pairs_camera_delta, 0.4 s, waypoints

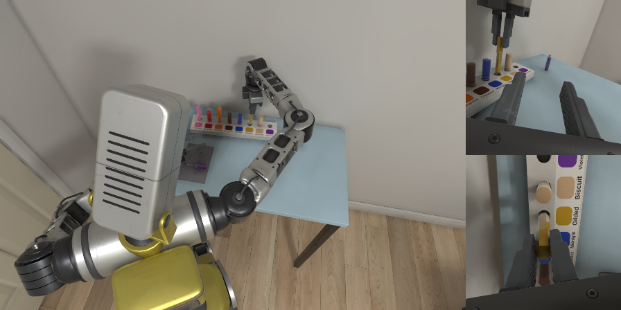R 79 -187 1175, -2 55 84, 12 83 -54, 16. L -116 -53 1046, 94 -27 21, 34 79 -51, 40. Base. Camera 999, 3 -55 -84

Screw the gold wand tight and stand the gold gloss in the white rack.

R: position x=-1 y=+5 z=+8 grip=-10 | L: position x=+0 y=+0 z=+0 | base forward=+0 left=+0 turn_left=+0.0
